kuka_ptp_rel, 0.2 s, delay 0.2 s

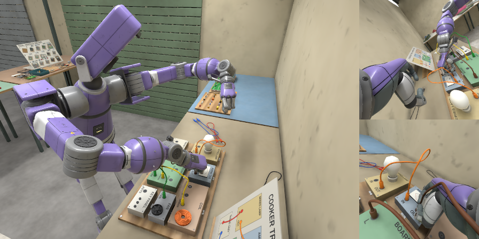R joints 116 3 -110 86 72 -27 52, 459 218 53, -21 25 -94, 65 76 6, 0, tips 17 36 104, 21 54 107, 6 45 63, -11 43 56. L joints 137 95 -96 94 130 -67 -57, 448 416 254, 23 -18 -96, -60 75 -29, 13, tips 18 -27 107, 18 -67 107, 7 -43 75, -10 -40 66. Torso joints 402. Base. Camera 868 -306 694, -60 62 -50, 71 70 1

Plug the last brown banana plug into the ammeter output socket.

R: PTP_REL {A1 0.64, A2 0.06, A3 0.39, A4 0.10, A5 1.18, A6 -0.38, A7 -0.72}
R: GRIP(0.6)
L: PTP_REL {A1 0.01, A2 0.01, A3 0.02, A4 0.05, A5 -0.03, A6 0.01, A7 0.05}
L: GRIP(13.3)
